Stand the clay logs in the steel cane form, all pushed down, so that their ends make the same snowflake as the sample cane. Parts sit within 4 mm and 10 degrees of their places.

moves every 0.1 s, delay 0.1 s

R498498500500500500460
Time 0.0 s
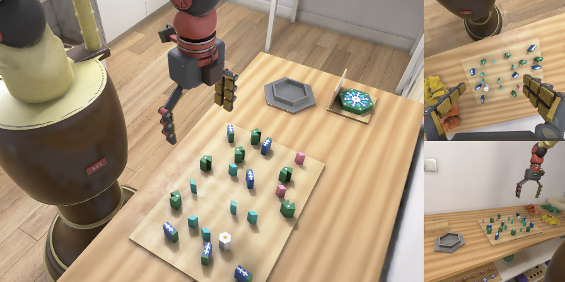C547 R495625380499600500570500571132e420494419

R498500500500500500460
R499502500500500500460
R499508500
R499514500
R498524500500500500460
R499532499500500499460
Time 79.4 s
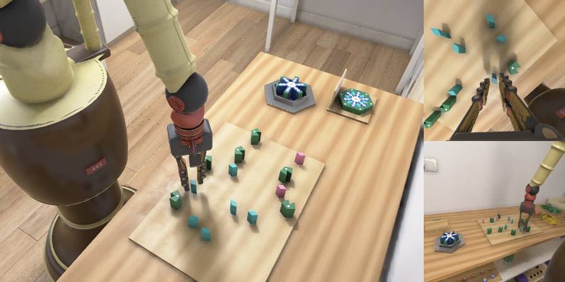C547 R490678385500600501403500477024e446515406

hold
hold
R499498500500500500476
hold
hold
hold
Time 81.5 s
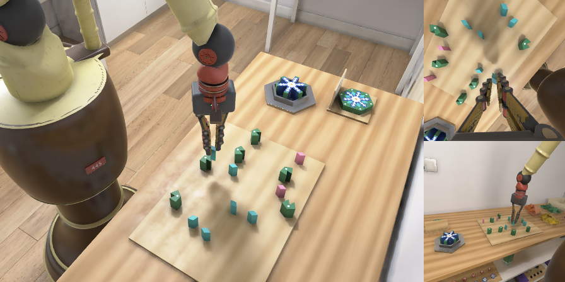C547 R504662403499600500400499492011e444508418

R543498553501512499500
R542498553501513499500
R543498553501512499500
R542499552502512499500
R543499552501512499500
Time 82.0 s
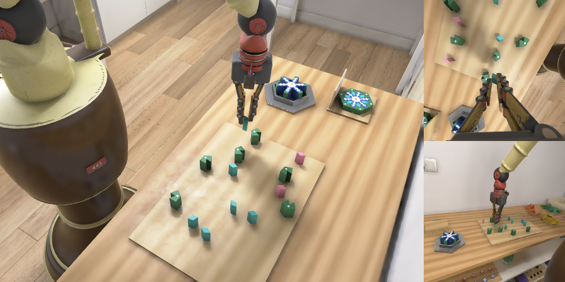C547 R524662426499600499401499511011e455513430

R543499552501513499500
R543499553501513499500
R543499552501512499500
R542499552501512499500
R541499550501512499500
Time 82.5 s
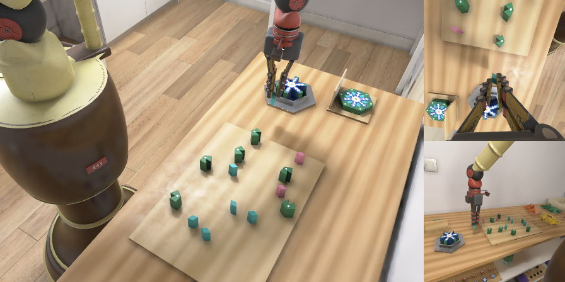C547 R549662455498600499406499533011e468522443

R538501547501512499500
R531504539501509499500
R523507529501507499500
R513506517501504499500
R505504507
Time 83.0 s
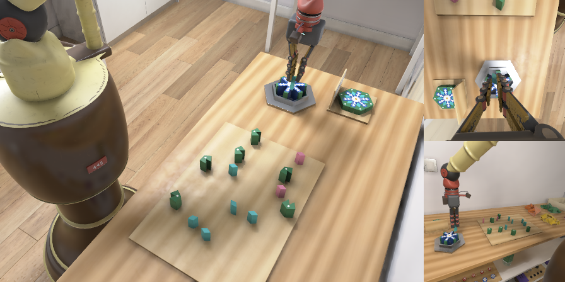C547 R565664474498600499413499549011e479535454

R500501502
hold
hold
R499501500499501499500
R499503500498501498500
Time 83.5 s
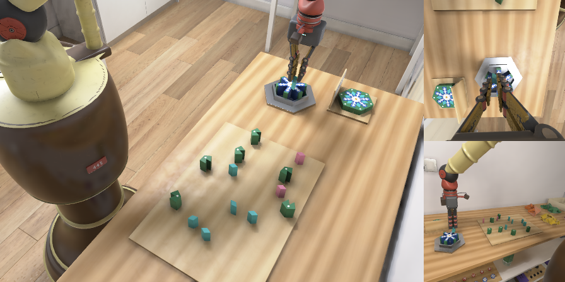C547 R566665475499600500413499549011e480537455

R498505500
R498505500
R498506500500500499500
R499507500
R498508501
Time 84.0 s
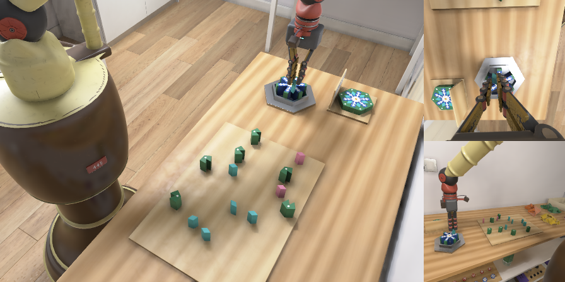C547 R566669476501600498413502550011e481539456

R498509501
R499509501
R499508501
R499507501
R499505501
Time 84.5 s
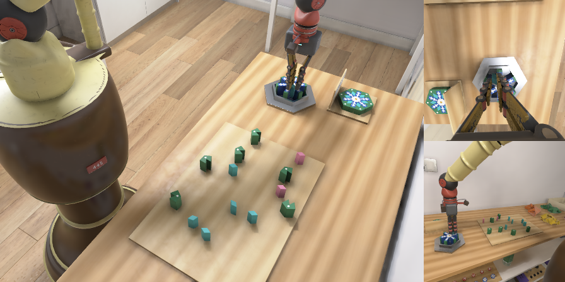C547 R566674476501600498413502550011e482542456

hold
R498499500
hold
hold
hold
R499498500500500500510
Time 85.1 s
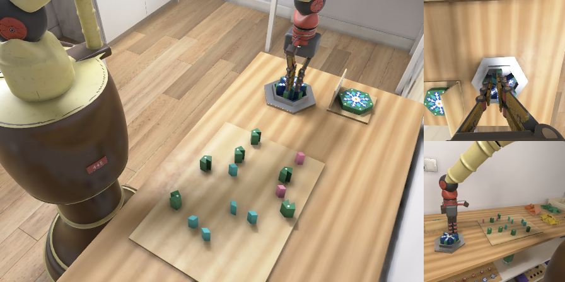C547 R566676476501600498413502550011e483543456

hold
hold
hold
hold
hold
hold
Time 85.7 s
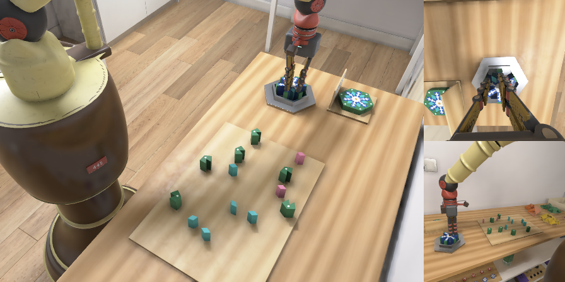C547 R566676476501600498413502550022e483543456

hold
R497492498
R495486495
R490480486500501500500
R482479475500502500500
R474484461500504500500
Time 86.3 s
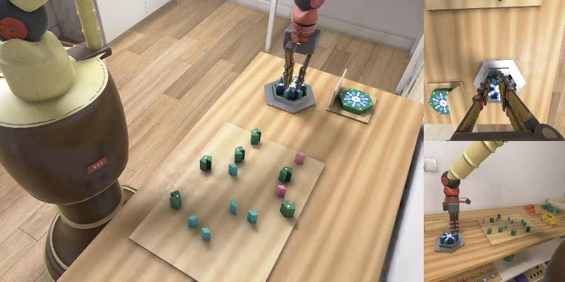C547 R564671473501600498414502550022e481539455

R467490451500505500500
R463496444500505501500
R462497442500505501500
R462499441500505501500
R462499441500506501500
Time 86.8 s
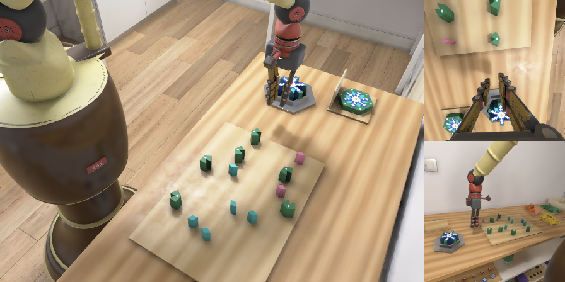C547 R547668447501600499418501557022e471526442

R461499441500506501500
R461498441500505501500
R461498441499505501500
R462498441499506500500
R461499442499506501500
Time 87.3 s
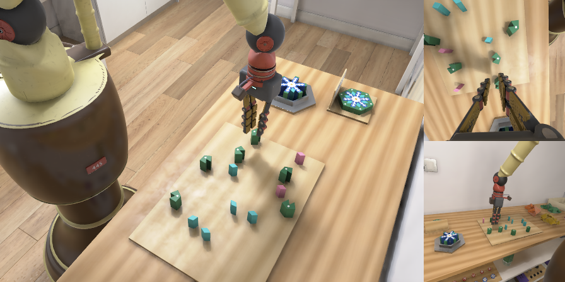C547 R528668418501600500424500565022e461518427

R462499441499505501500
R462498441499505501500
R462499441499506501500
R461499441499506501500
R462499441499505501500
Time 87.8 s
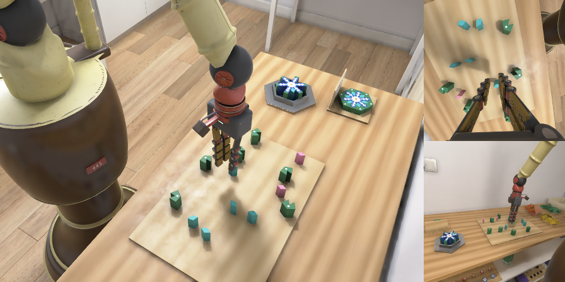C547 R509668388500600501431500572022e451514412

R462501442499505501500
R464505445499505501500
R470509454499504501500
R478512465499503501500
R487511479
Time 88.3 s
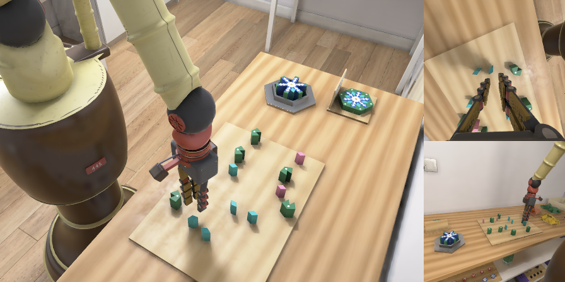C547 R493670364500600501436499577022e443514398

R493508490499501500500
R497503497
hold
hold
R500500500500501500500
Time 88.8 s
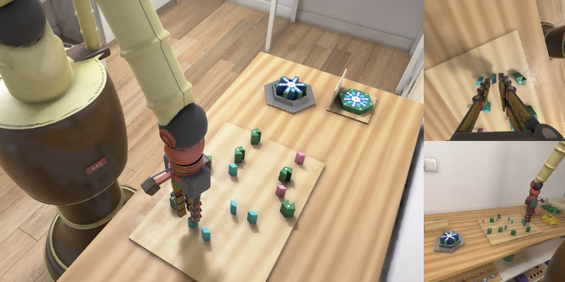C547 R490674359500600501438499578022e443517394

R500503501
R500505501500501500500
R500507500
R499506500
R498505500
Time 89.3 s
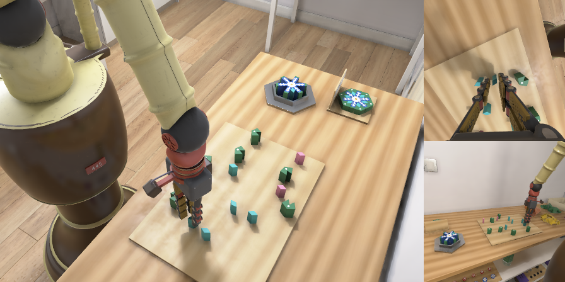C547 R490677359499600501439499579022e445518393

hold
R499500500
hold
hold
hold
R498498500500500500478
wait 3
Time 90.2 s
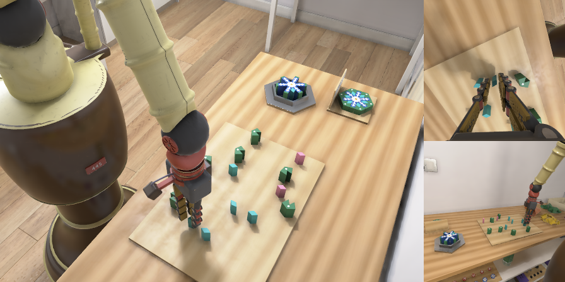C547 R490678359499600501439499579022e446519392

hold
hold
hold
hold
hold
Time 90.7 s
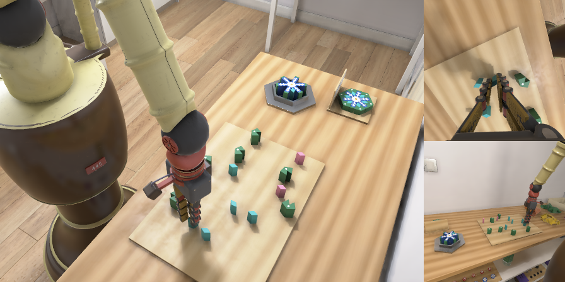C547 R490678359499600501439499579012e446519392

hold
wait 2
R500492501
R501485503
R505474510500499500500
R509468520500498500500
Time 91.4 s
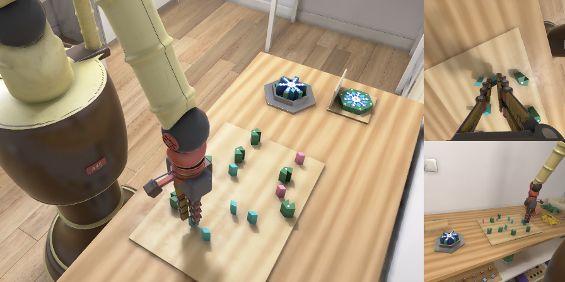C547 R491676359499600501439499579012e445518393

R518466534500497500500
R524472546500496500500
R530481555501495500500
R533490559501494500500
R534496561501494500500
